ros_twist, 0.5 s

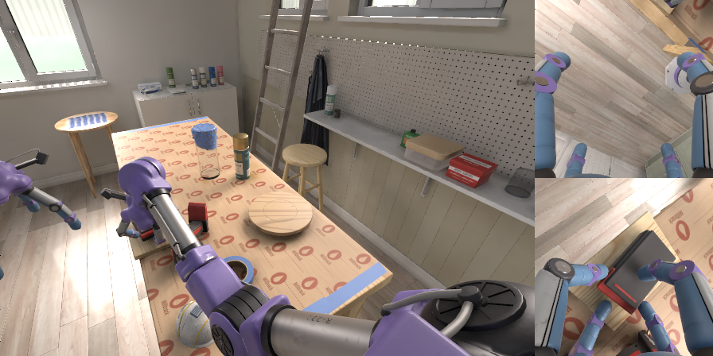R 799 -145 974, 42 1 -91, 4 -100 0, 72, tips 0 -46 179, 41 0 177, 1 46 179, -41 0 178. L 767 122 1131, 0 4 -100, -28 -96 -4, 195, tips 0 110 179, 110 0 179, 0 -110 179, -110 0 179. Camera 89 -56 1551, 66 -52 -54, -62 -78 0

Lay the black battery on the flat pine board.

right_twist: {linear: {x: 0.001, y: 0.000, z: 0.014}, angular: {x: 0.00, y: 0.00, z: 0.00}}
right_gripper: {position: 0.077}
right_thumb: {thumb_x: 0.000, thumb_y: -0.012, thumb_z: 0.002}
right_index: {index_x: 0.005, index_y: 0.000, index_z: -0.002}
right_middle: {middle_x: 0.000, middle_y: 0.013, middle_z: 0.002}
right_ring: {ring_x: -0.005, ring_y: 0.000, ring_z: -0.001}
left_twist: {linear: {x: 0.000, y: 0.000, z: 0.000}, angular: {x: 0.00, y: 0.00, z: 0.00}}
left_gripper: {position: 0.195}
left_thumb: {thumb_x: 0.000, thumb_y: 0.000, thumb_z: 0.000}
left_index: {index_x: 0.000, index_y: 0.000, index_z: 0.000}
left_middle: {middle_x: 0.000, middle_y: 0.000, middle_z: 0.000}
left_ring: {ring_x: 0.000, ring_y: 0.000, ring_z: 0.000}
